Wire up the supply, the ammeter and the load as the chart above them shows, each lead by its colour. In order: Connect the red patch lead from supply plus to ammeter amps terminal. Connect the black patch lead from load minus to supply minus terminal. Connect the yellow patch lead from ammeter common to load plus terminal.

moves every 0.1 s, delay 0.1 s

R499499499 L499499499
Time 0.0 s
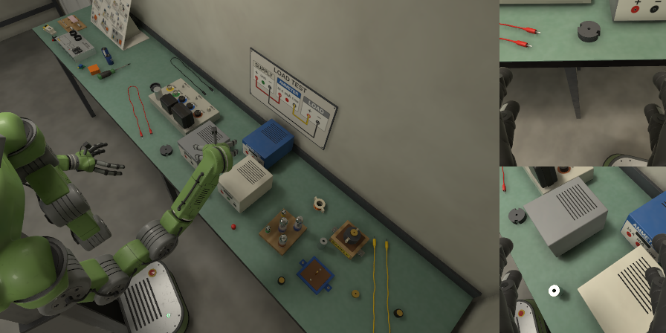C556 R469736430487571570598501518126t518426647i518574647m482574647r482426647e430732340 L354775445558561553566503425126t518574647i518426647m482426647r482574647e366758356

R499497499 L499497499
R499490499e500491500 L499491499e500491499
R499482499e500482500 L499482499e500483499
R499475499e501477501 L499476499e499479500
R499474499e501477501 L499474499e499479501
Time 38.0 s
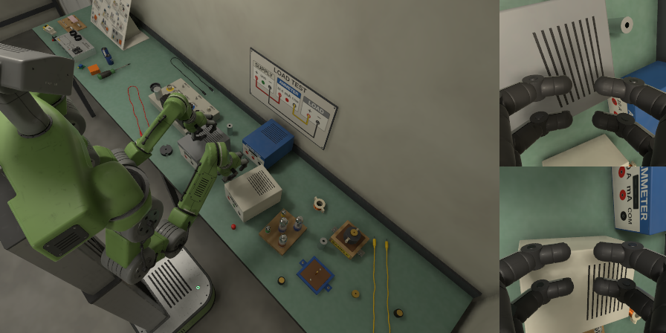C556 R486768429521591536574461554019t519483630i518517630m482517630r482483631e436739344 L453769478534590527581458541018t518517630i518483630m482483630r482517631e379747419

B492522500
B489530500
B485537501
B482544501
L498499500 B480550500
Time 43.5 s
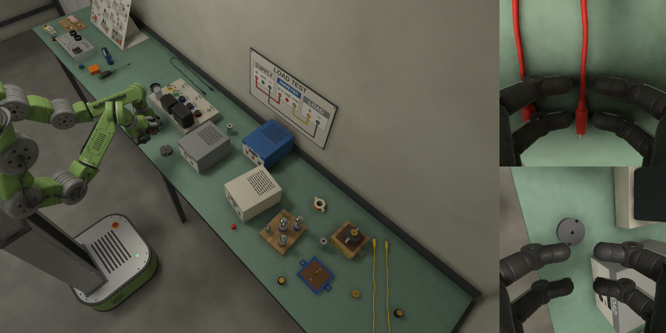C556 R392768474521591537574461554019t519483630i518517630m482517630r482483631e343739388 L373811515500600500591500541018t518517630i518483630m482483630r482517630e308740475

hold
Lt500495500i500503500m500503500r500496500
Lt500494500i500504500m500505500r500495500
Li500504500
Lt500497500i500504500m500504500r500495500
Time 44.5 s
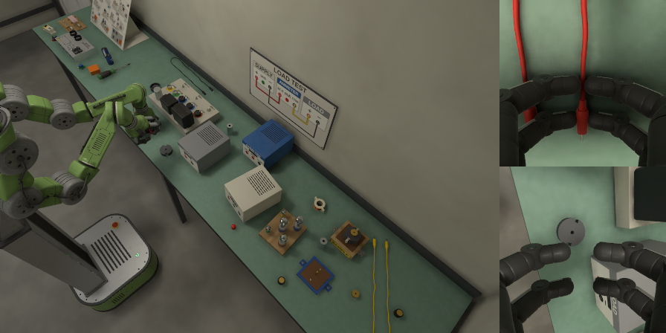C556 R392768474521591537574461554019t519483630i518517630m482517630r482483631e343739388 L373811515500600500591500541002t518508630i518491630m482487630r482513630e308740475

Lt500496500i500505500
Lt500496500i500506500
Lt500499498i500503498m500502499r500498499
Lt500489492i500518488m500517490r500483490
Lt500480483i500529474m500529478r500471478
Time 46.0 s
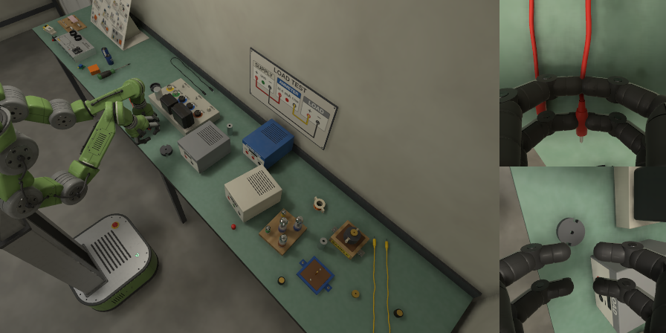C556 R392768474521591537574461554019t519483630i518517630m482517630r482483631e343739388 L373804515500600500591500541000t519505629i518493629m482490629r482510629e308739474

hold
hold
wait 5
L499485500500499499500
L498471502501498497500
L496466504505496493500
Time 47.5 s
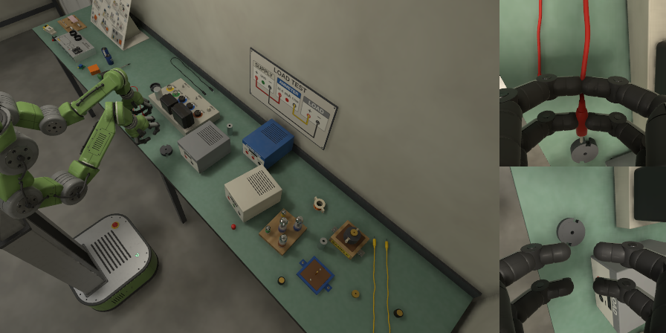C556 R392768474521591537574461554019t519483630i518517630m482517630r482483631e343739388 L371784519520597514585475547000t519505629i518493629m482490628r482510629e296744468

R485526518499504503500 L492461511506494489500
R481529523500504505500 L491455515503493492500
R477526528503504505500 L488454521501492496500
R473520531504504505500 L485458526500492499500
R470512534502504507500 L482466533500492502500e513487523
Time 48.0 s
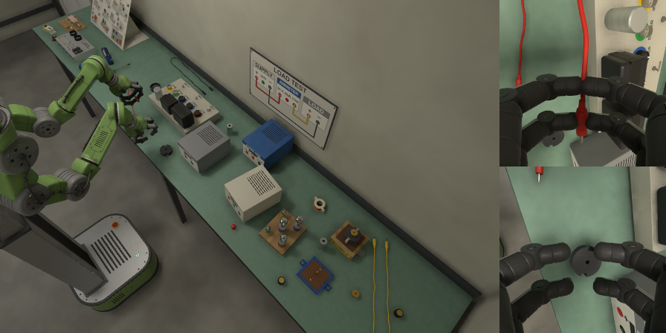C556 R383781485517592536580466549019t519483630i518517630m482517630r482483631e343740393 L367762527535590527572456553000t519505629i518493629m482490628r482510629e292743468

R470508537497504508500 L479476539501491504500e511488524
R471513537486505509500 L477487543502491503500e506491521
R473519536478505510500 L476495543503492500500e499495517
R477523531478505509500 L478500538502493499500e496499515
R482525523482505507500 L482500531501494498500
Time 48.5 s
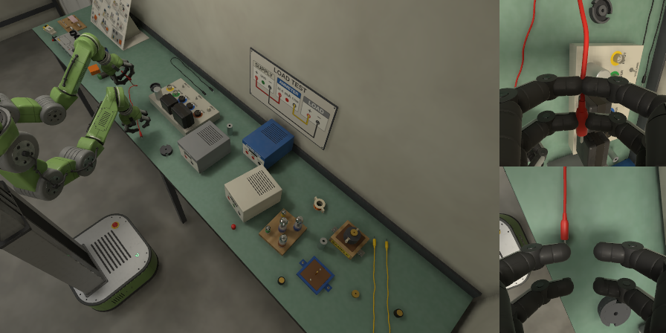C556 R367790504506598518588487545019t519483630i518517630m482517630r482483631e346733418 L355751548528590534564457563000t519505629i518493629m482490628r482510629e295738479

R489524512490503504500 L490498516
R496520503497501501500 L496497502
R499512497
hold
Lr500468472
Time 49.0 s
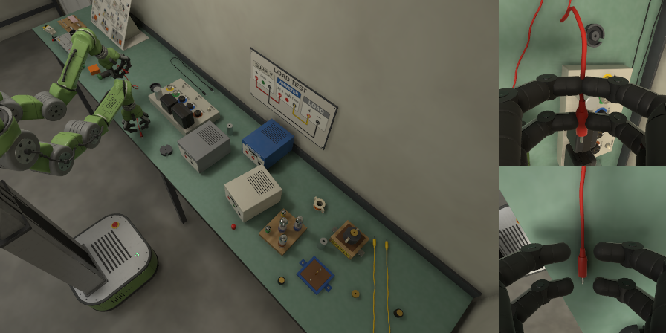C556 R362802510500600499591500542019t519483630i518517630m482517630r482483631e348725436 L350752557528589535560455566000t519505629i518493629m482490628r482510629e294737483

R500500500 L500500500
hold
hold
hold
R501498497 L500498496
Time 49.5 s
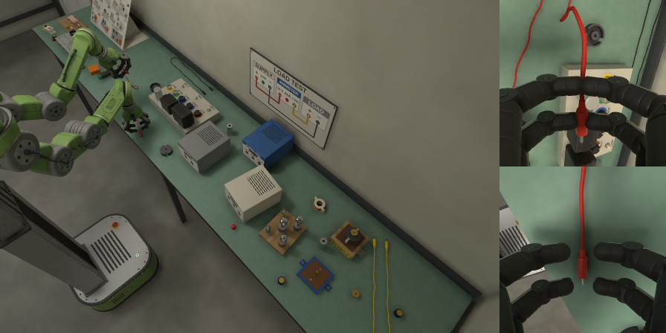C556 R362802511500600500591500542019t519483630i518517630m482517630r482483631e348725436 L350752557527589536560455566000t519505629i518493629m482490629r482510629e294737483

hold
hold
hold
L500499499
hold
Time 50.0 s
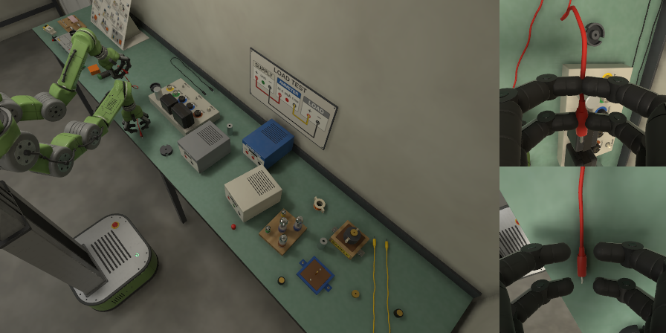C556 R362802510500600500591500542019t519483630i518517630m482517630r482483631e348725435 L350751556527589536560455566000t519505629i518493629m482490629r482510629e294737483

hold
hold
R500506499
R499513501500501500500 L500499498
R499515501
R500514500500501500500
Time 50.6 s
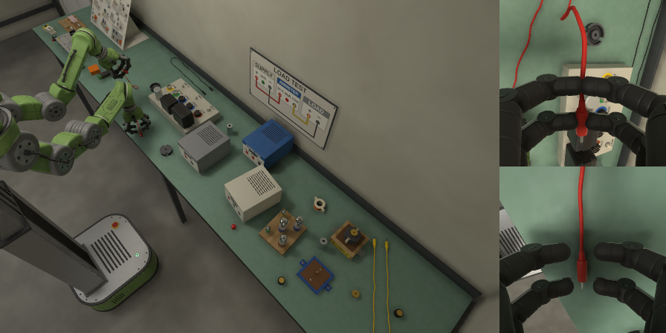C556 R362805511500600500591500541019t519483630i518517630m482517630r482483631e348725437 L350751556527589536560455566000t519505629i518493629m482490629r482510629e294737482

R500513499
R500510499
R500505498
hold
Ri500500501
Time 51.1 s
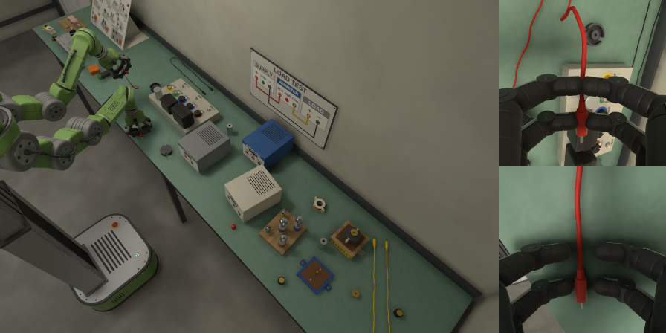C556 R362811511500600500591500541018t519483630i518517630m482517630r482483630e348724439 L350751556527589536560455566000t519505629i518493629m482490629r482510629e294737482

hold
Rt500504501i500498501m500498501r500502501
Rt500505500i500495500m500496500r500505500
Rm500495500
Rt500504500i500495500m500495500r500505500
Ri500495500m500495500r500505500
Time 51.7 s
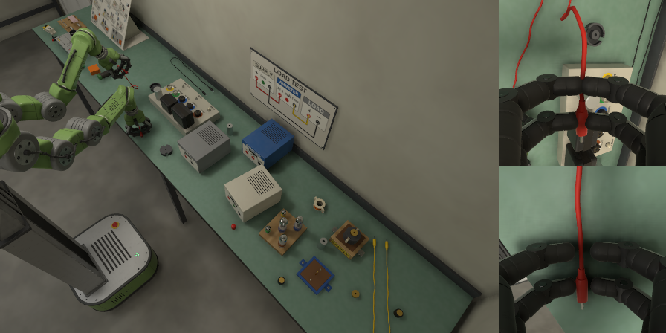C556 R362811511500600500591500541011t519487630i518513630m482514630r482486630e348724439 L350751556527589536560455566000t519505629i518493629m482490629r482510629e294737482

Rt500503500i500495500m500498500r500499500
Rt500503500i500495500m500501500r500499500
Rt500504500i500495500
Ri500495500
Rt500504500i500495500
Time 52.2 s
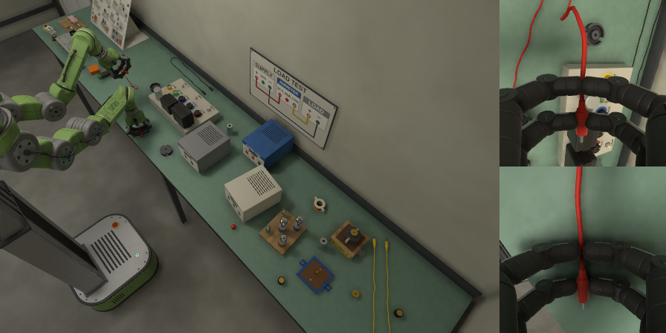C556 R362811511500600500591500541001t519491631i518508631m482513631r482487631e348724439 L350751556527589536560455566000t519505629i518493629m482490629r482510629e294737483

Rt500505500i500494500
Rt500505496i500492495m500492496r500508496
Rt500515488i500477482m500478485r500522485
Rt500522479i500468468m500468473r500532473
R500500497t500524479i500466466m500468471r500533470
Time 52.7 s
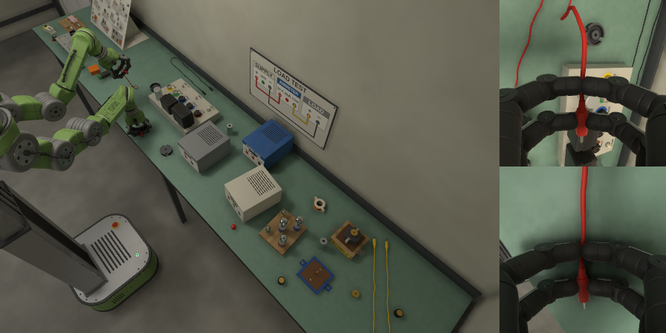C556 R362811511500600500591500541000t519493630i518506631m482510629r482489629e348724439 L350751556527589536560455566000t519505629i518493629m482490629r482510629e294737483

R499496497 Lm500532472
R499490497t500522481i500467469r500532472
R499482498m500468472r500532472
R500479499i500467468
R500485499
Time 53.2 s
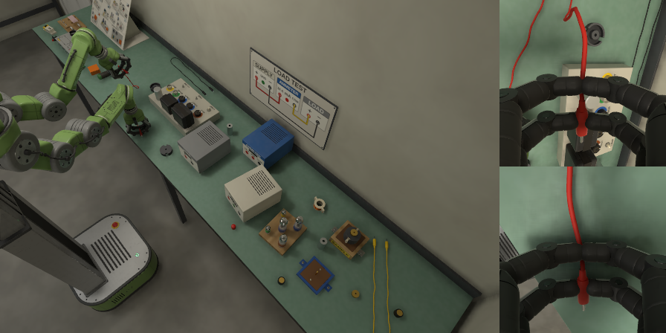C556 R362807511500600500591500541000t519495629i518505629m482510629r482490629e348725437 L350751556527589536560455566000t519505629i518493629m482490629r482510629e294737482

hold
hold
hold
hold
hold
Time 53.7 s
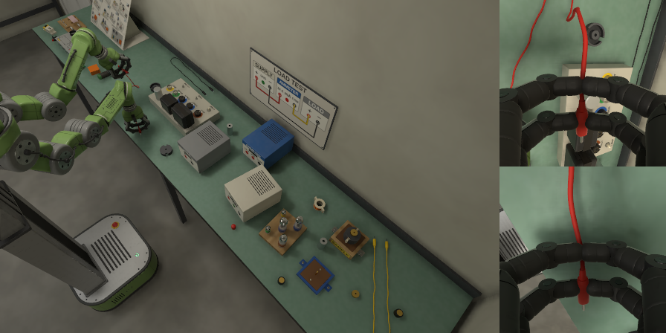C556 R362804511500600499591500541000t519495629i518505629m482510629r482490629e348724437 L350752557527589536560455566000t519505629i518493629m482490629r482510629e294737483

Rt499522481
hold
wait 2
R504487495502495499500 L498495496498496499500
R509475490503490498500 L496490493496492498500
R511467486503486498500 L494486490495489497500
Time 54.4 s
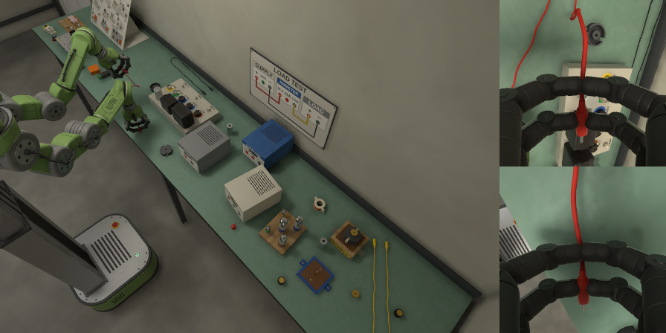C556 R363800510501600501589498545000t518495629i518505630m482510629r482490629e348725435 L350750556527590535557456569000t519505629i518493629m482490629r482510629e294737483

R512462485503484497500 L494484488495488497500
R514459485503483496500 L493484488494487497500
R515459485503482496500 L493485490494487497500
R514459486503482496500 L493485490494486497500
R514459485502482496500e503499487 L493484490494486497500
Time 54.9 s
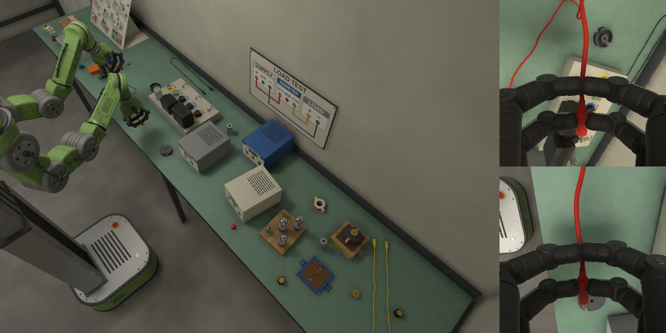C556 R371780503506599509571489570000t518495629i518505630m482510629r482490629e348727424 L346743551525592532536461585000t519505629i518493629m482490629r482510629e294733482

R515459484502482495500e503499490 L493485489493487497500e499491499
R515460484502482495500 L493485489494487498500
R515461483502483495500 L493485489494486498500
R516462481501483494500 L494486488494486498500
R517464479500482494500 L494488487494486498500
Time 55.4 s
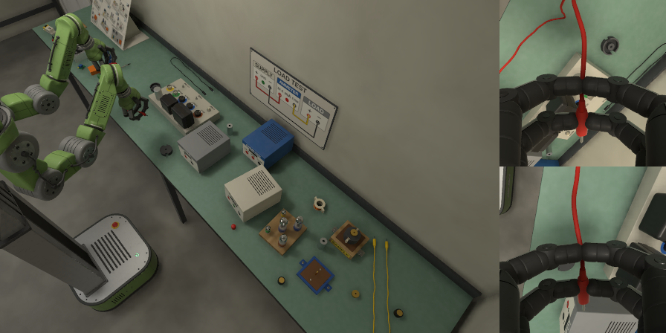C556 R379758496511598517543480588000t518495629i518505630m482510629r482490629e349725417 L342735545522594527510470595000t519505629i518493629m482490629r482510629e293726481

R517467477500482495500 L494490487495486498500
R518470474500482495500 L495492487495486498500
R520472472500482495500 L496493486495486498500
R521475469499483495500 L496495486495486498500
R522479465498483496500 L496498485495487498500
